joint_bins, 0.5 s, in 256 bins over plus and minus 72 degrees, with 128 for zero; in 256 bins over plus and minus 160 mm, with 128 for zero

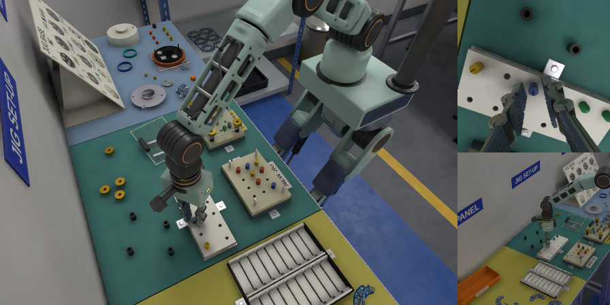R joints -14 53 0 77 0 51 -20, 610 151 44, 0 0 -100, 58 -82 0, 25. Torso joints 353. Base. Camera 724 527 756, -32 -56 -77, -87 49 0

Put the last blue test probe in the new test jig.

128 128 128 128 128 128 128 0 128 128 128 128
